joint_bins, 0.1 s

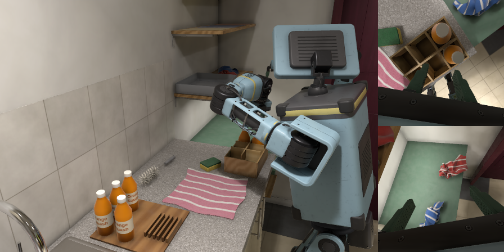R joints 18 121 11 109 87 -85 77, 407 -551 1284, 35 -50 -79, -82 -58 0, 110. L joints 122 -5 -88 95 -81 85 -117, 345 -135 1137, 14 -10 -98, -61 -79 -1, 49. Torso joints 492. Base. Camera -213 1161 1659, 56 -75 -36, -81 -59 -2

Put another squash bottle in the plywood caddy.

129 128 128 128 128 128 128 255 131 141 127 141 130 127 136 113 128 128 128 128
